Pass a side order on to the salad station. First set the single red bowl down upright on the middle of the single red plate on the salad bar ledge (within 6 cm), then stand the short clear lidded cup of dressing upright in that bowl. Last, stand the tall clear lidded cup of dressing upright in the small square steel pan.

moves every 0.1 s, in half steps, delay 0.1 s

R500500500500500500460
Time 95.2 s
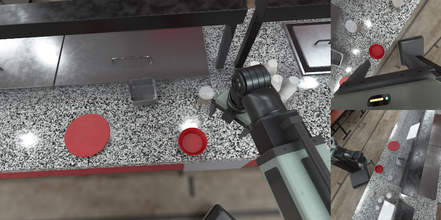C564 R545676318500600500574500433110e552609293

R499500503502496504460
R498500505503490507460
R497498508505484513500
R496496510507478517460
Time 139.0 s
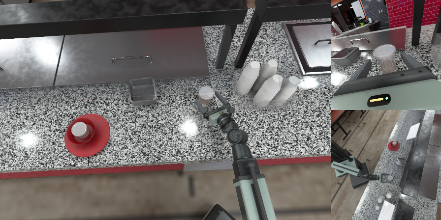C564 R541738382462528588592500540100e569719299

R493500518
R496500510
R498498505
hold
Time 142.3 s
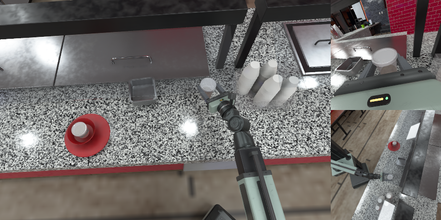C564 R538719386462528588592500540064e566701302

R435498515
R420498516500502500500
R410500519500504500500
R404498519500504500500
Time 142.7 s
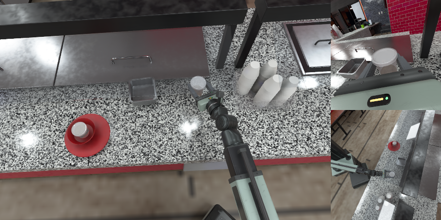C564 R525719389463528589592500538064e556701305

R402498520500504500500
R402500520
R402498520500502500500
R402498520500504500500
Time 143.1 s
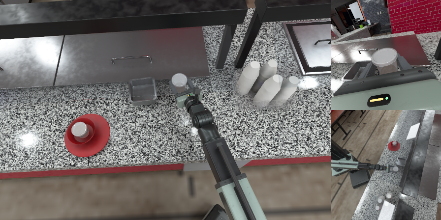C564 R501719394466528590594500535064e530701311

R402498520500504500500
R402498520
R402498520500504500500
R406498518
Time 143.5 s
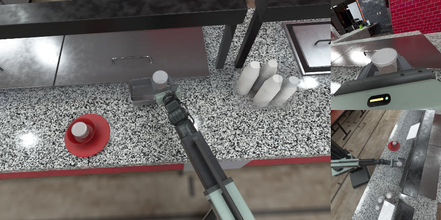C564 R479719399469528591594500533064e509701317

R414498517501502502500
R426498516500502500500
R446500512500502500500
R464500507
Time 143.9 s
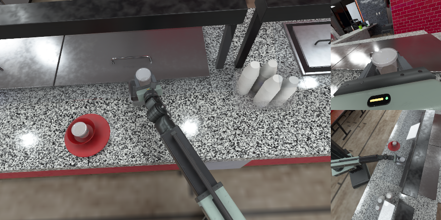C564 R461719403471528592595500530064e493701321

R480498504
R492498501
hold
hold
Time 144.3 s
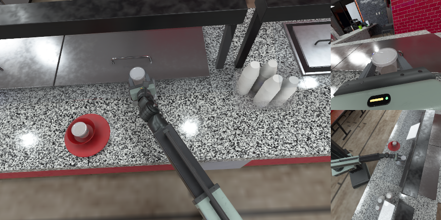C564 R457719404471528592595500530064e491701321

R500504500
R500516500e497516499
R500532500e497532499
R500546500e498542501
R500554500e498544501
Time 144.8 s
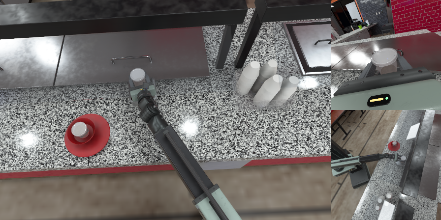C564 R457724404471528592595500530064e491707321

R500554500e498544501
R500550500e498542501
R500542500e499542498
R500530500e501538497
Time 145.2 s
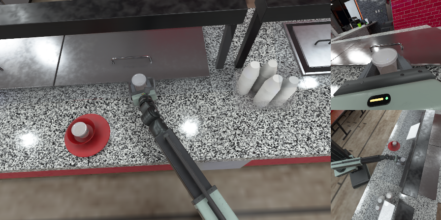C564 R457734404471529591595500530064e491714322

hold
hold
hold
hold
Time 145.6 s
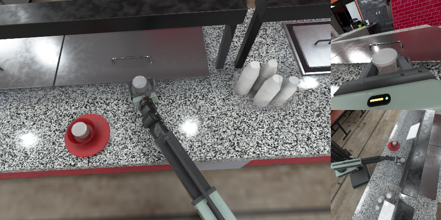C564 R457737404471527592595500530064e491719321

R500506500499502498524
hold
R500506500497500499500
hold
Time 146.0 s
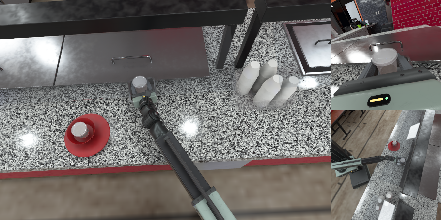C564 R457738404471528592595500530088e491719321

R500498500
R498500501500500500500
R500500500
hold
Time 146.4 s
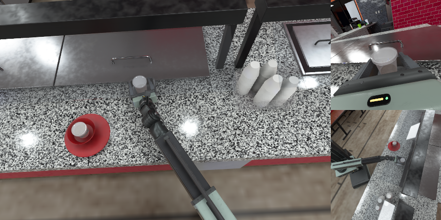C564 R457738404471528592595500530088e490719321

hold
R503486488505500502500
R508474473510500502500
R514470455512500503500
R520474439510500504500
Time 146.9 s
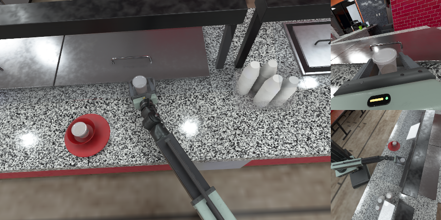C564 R458735401471524593595500530088e492719318

R524478424508500503500
R527484415507500501500
R528488412
R526494417503500501500
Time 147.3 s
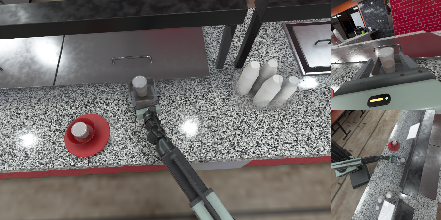C564 R464730382470517594595500530088e500719296

R522496430
R519498447
R511500465
R506500478
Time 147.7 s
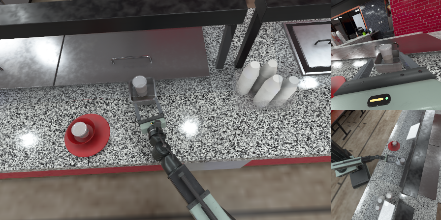C564 R468730369470516594595500530088e504719285

R502500490
hold
hold
hold
